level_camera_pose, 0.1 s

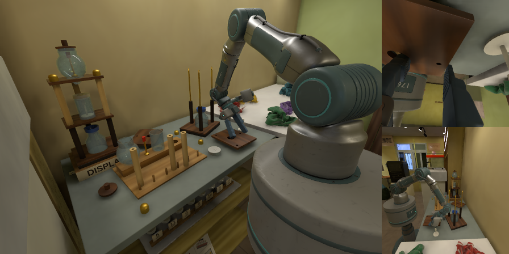R 256 412 831, 47 73 -49, 80 -11 59, 71. Base. Camera 453, -2 41 91, 100 6 0
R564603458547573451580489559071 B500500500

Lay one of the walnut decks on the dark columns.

R564598458547573451580488560058
